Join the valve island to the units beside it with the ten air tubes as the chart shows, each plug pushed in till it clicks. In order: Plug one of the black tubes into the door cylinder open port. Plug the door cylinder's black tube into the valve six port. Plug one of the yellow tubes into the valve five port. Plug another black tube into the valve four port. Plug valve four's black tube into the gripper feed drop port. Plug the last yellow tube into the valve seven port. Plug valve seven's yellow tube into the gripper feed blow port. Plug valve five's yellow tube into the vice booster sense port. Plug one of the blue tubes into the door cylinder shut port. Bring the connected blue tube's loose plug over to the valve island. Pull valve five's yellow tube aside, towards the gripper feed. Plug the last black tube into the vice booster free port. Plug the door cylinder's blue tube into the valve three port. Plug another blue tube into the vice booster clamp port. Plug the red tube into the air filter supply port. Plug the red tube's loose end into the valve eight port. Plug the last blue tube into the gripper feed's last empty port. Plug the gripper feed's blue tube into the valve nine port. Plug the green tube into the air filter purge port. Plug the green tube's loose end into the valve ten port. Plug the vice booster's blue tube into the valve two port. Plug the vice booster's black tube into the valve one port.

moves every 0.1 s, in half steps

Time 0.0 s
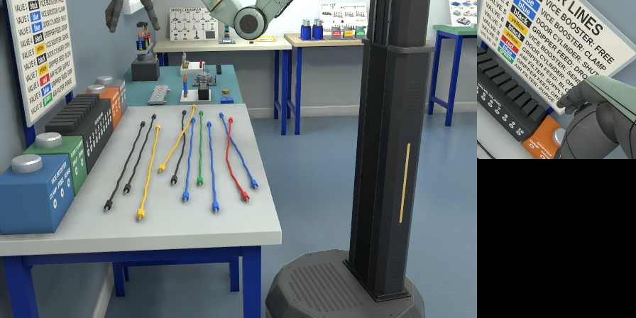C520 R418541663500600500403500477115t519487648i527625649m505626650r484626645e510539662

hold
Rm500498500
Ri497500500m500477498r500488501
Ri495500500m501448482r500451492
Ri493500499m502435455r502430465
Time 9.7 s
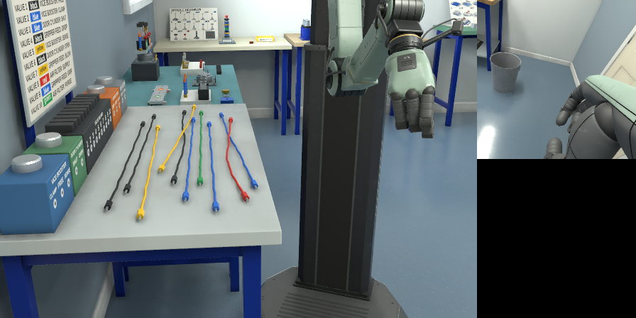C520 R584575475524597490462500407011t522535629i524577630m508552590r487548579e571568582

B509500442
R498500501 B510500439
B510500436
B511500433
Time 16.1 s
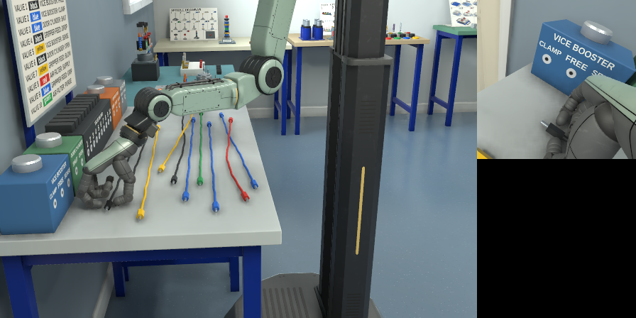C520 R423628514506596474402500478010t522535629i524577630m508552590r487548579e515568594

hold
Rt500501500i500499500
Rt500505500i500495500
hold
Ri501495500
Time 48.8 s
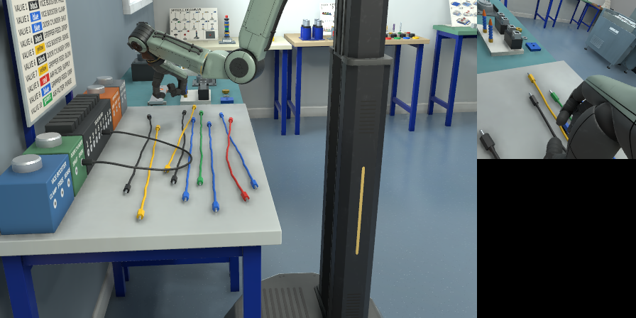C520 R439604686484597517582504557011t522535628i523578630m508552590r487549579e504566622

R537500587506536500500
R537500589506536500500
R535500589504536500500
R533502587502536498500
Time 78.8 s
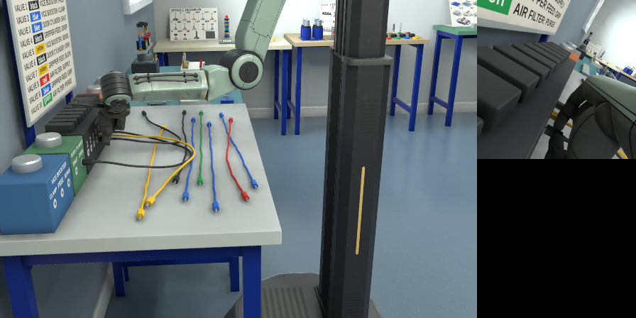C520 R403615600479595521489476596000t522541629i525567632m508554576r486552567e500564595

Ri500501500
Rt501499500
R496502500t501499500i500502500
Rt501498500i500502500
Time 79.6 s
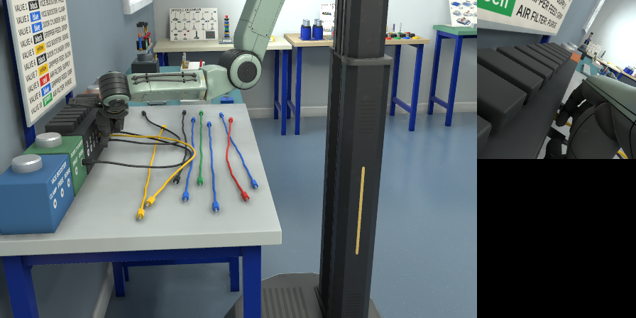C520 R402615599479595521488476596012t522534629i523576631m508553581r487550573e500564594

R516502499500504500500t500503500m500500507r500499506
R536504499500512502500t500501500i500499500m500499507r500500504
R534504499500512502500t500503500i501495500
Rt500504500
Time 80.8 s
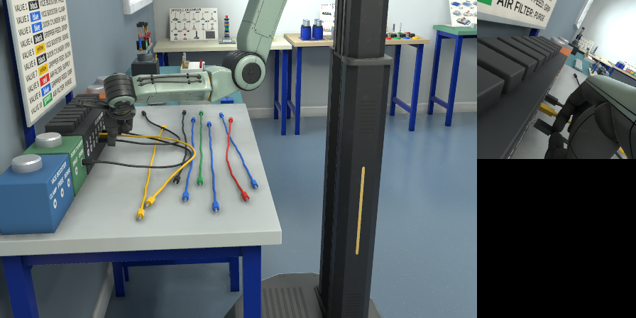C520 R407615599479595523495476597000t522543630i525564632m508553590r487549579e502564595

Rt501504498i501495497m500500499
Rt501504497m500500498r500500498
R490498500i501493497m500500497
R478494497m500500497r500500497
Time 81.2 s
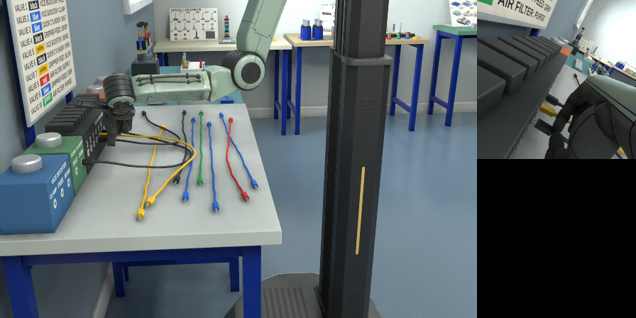C520 R407615599479595523495476597000t522544629i525564631m508553588r487549578e502564594

R470492493
R466492489
R468494489
R468490489t500504498m500500499
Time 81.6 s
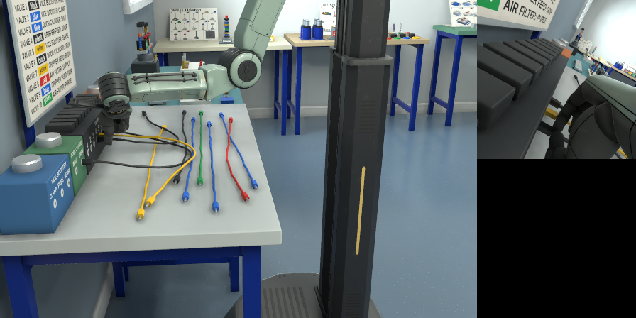C520 R405614599480595523495476597000t522545628i525565632m508553586r487549576e499563593

R466490497t501504498i502492495r500500499
R466492503i502492495m500500498
R468496505m500500499
R470502501
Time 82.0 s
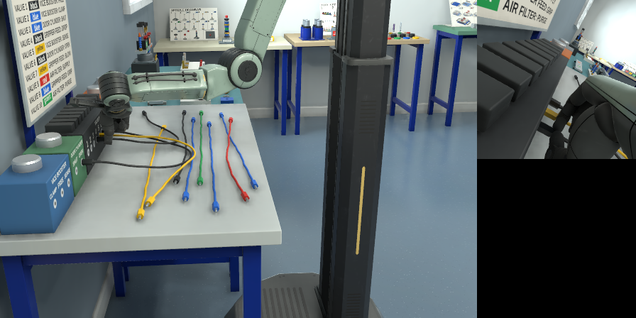C520 R405614599480595523495476597000t522544628i525564632m508553584r487549575e499563593

R484504499t501505498
R502504498t501506498i502492496r500500499
R506504498500500500500
Rt500508497i501491495m500500499
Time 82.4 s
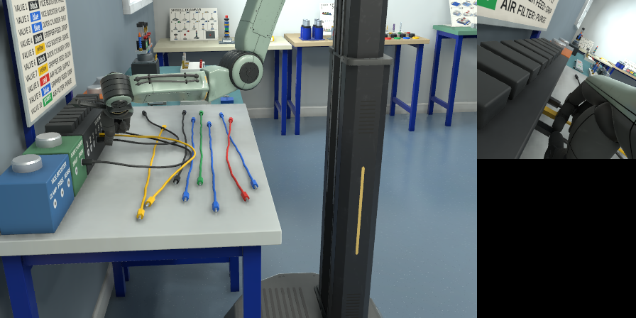C520 R406615599479595523495476597000t523544629i526564632m508553584r487549574e501564594

R504500498
Rt500509496i501490494m500500498r500501499
hold
R502502500t501510495i502489493
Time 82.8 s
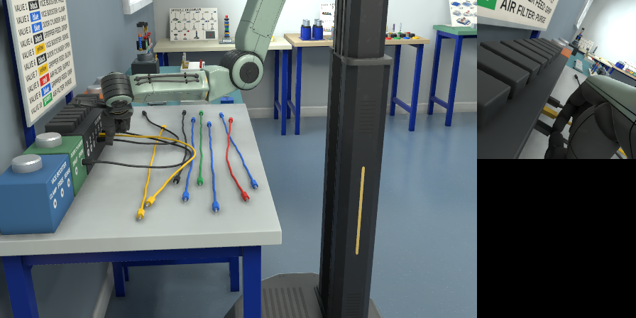C520 R406615599479595523495476597000t523544629i525563632m509553582r487550573e501564594

Rt501508496i502492495m500500501
Rt500502498i500501497m499500503r500499503
Rt500496500i499509499m499501504r500499506
Rt499494500i498510499m500500503r500499506
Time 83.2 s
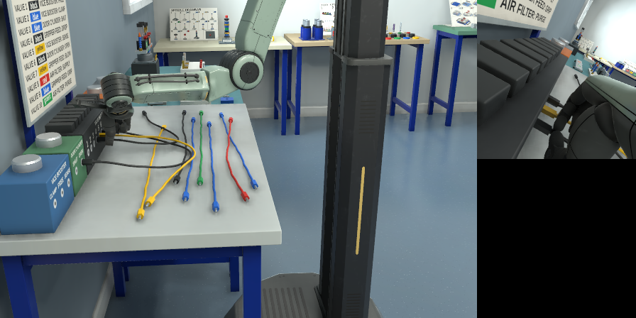C520 R406615599479595523495476597000t523543628i525568630m508553586r487549578e501564594

Ri498510501m500500503
Ri500504500
Rt500499500i500501500m500500502
Rm500500502
R506486500
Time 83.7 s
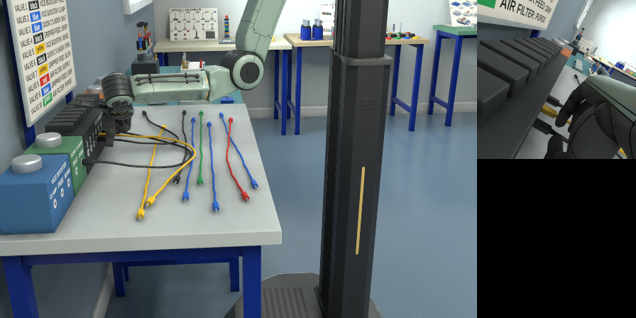C520 R406615599479595523495476597006t522538629i524574630m508553589r487549580e501564594

R516466499
R521456521498508500500
R522454555494516502500t500499500i500501500
R517468583492522502500t500496500i499504500
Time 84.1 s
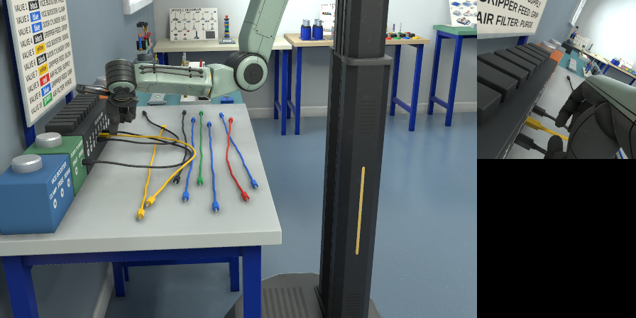C520 R410608602480595522499477597006t522538629i524574630m508553589r487549580e504565597

R511484598492524502500
R507494604494526502500
R505498604494526502500
R503500602494526502500t500499500
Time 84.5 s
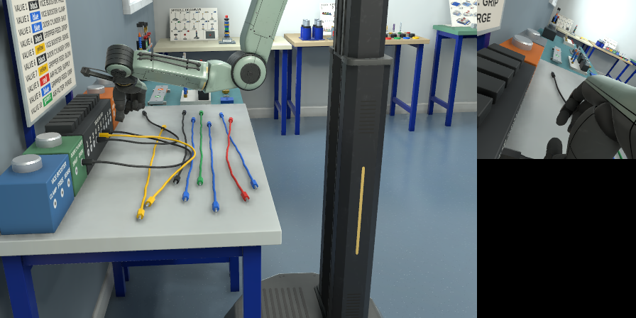C520 R412604626482597519519485597012t522535629i523578631m508553589r487549580e504566603

R503498604494526504500
R503500604494524504500
R501500604496524504500
R501498604496526506500
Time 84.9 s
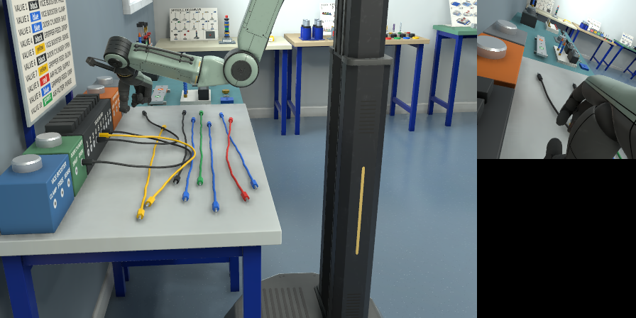C520 R413604649483597517538491592012t522534629i523578631m508553589r487549580e500565610

R503498602496526506500
R503500602494524506500
R503500602496524506500
R501500604496524506500
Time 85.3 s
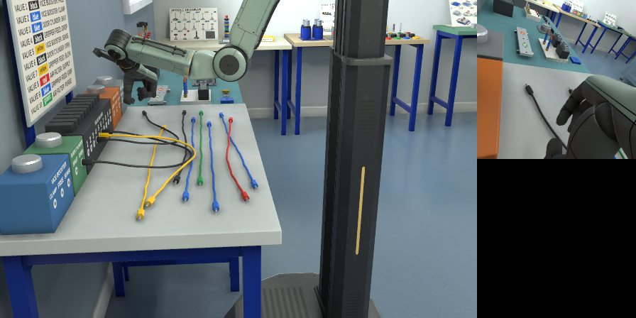C520 R413604669482597515553497585012t522534629i523578631m508553589r487549580e494562618

R501500604496526506500
R501504602496526506500
R503510600498524508500
R503522590498522508500
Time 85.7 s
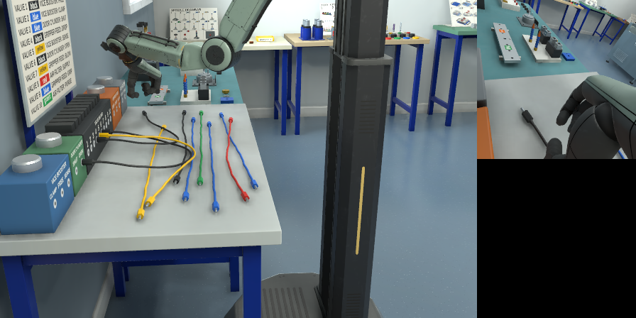C520 R414606695480597515570503572012t522534629i523578631m508553589r487549580e486557629

R501534576498522506500
R500540554498516504500
R501542530500508502500
R502532512
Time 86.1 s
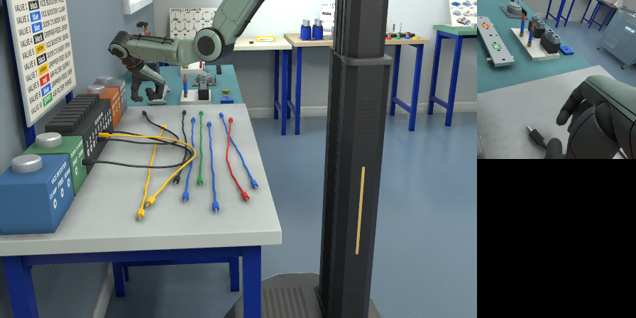C520 R414614707479597515578507563013t522534629i523578631m508553589r487549580e481552637

hold
hold
R500500498
R500502500
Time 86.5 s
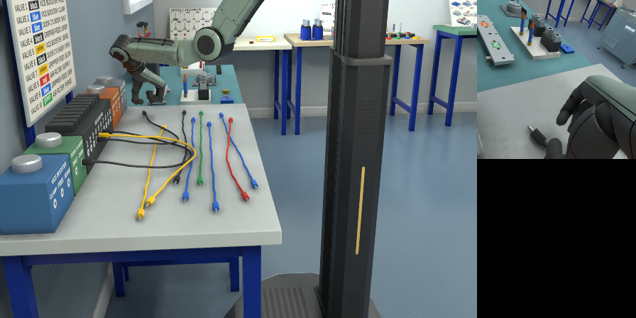C520 R414616708479596516578507563013t522534629i523578631m508553589r487549580e481552637

R494514506
R490532514500500502500
R488540514
R490540512
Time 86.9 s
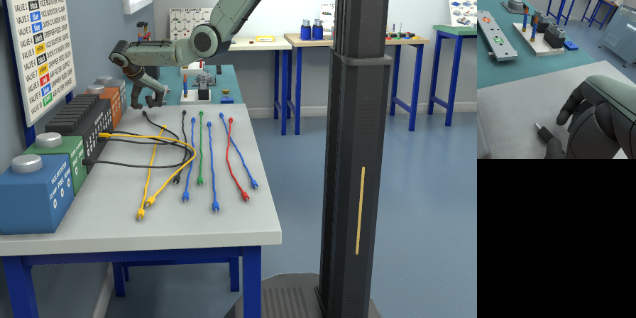C520 R412622710478596516578507563013t522534629i523578631m508553589r487549580e478549639

R494532508502500500500
R498522502
R500512498
R500504500
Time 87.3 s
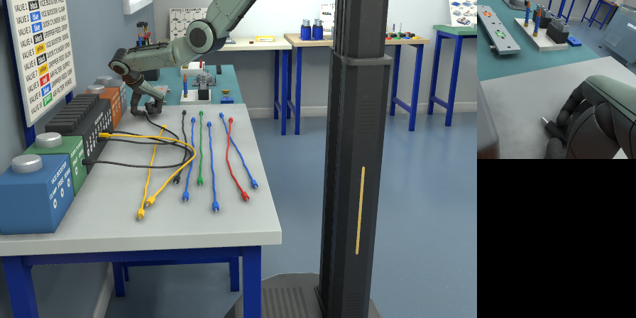C520 R411627711478596517578507563013t522534629i523578631m508553589r487549580e476547641

hold
Rt500501500i500499500
Rt500504500i500496500
Rt500505500i500495500
Ri500495500
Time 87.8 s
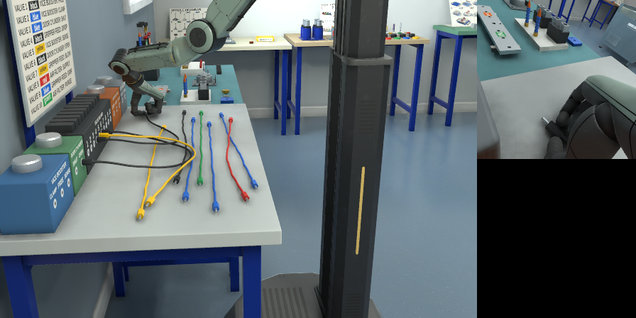C520 R411627711478596517578507563008t522537629i524575631m508553589r487549580e476546641

Ri500495500
Ri501495500
Rt500501500i501495500
Rt500499499i500499499r500500499
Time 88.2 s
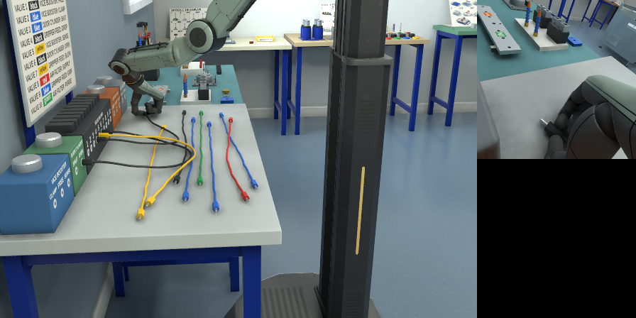C520 R411627711478596517578507563004t522539629i524570631m508553589r487549580e476546641

Rt501502498i500498498m500499497r500500497
Rt501504497i500497497m500500496r500500496
hold
R500488500t501505498i501495498m500500496r500500497
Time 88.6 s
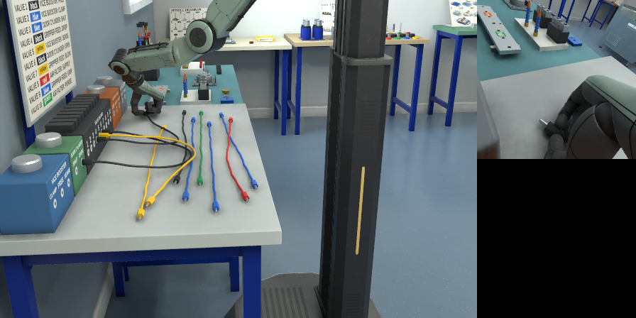C520 R411627711478596517578507563003t522539627i524570630m508553586r487549577e476546641

R500472500t501505499m500500496r500500497
R500456500r500500497
R500448498i501495499m500500496r500500497
R500462498m500500496r500501497
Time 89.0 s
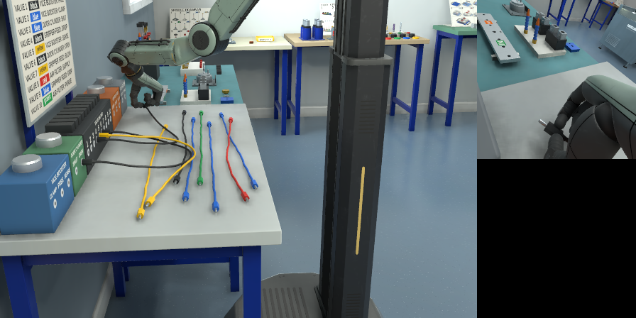C520 R411619711478596517578507563002t522540628i525569630m508553582r487549573e478549640

R500484500t501505499r500501497
Rt501506498i501494497m500500497r500501497
hold
Rt501507498i501493497m500501498r499501498
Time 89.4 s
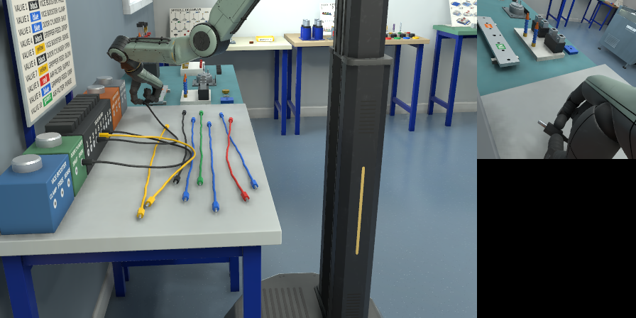C520 R411617711478596517578507563002t522540628i525569631m508553577r487550569e478549639

R500490494500494500500t502512495i502488494m500501500r499501500
R501476484500486500500t503519491i503482490
R503472478498476498500t503520490i503481488r500501500
R503474478498468498500m500500499
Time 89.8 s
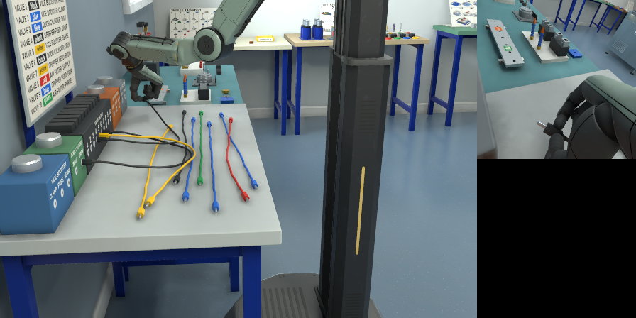C520 R411613708477596514571507570000t522541628i526567630m508554577r486551569e482553637

R503478478498464498500t504520490r500501499
R505482476500462498500
R507486472500462498500
R507490470498462498500
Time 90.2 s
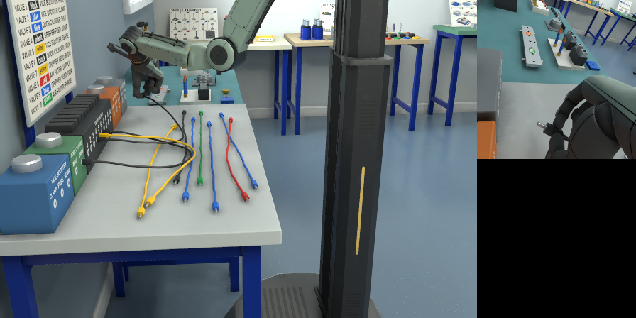C520 R412608702476597507548506587000t521542628i527568631m508554576r486552568e492559631

R507494470498464498500
R509498472500464498500
R507502472500462498500
R507504470500462500500
